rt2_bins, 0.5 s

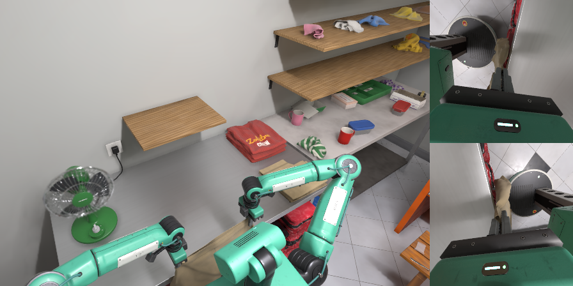R 353 -193 984, -5 -1 -100, -100 -7 5, 3. L 326 155 985, -3 0 -100, 100 7 -3, 3. Base. Camera -207 284 1974, 70 -38 -61, -47 -88 1

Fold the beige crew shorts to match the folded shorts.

0 161 131 105 127 136 129 255 162 130 105 129 138 128 253 128 128 128
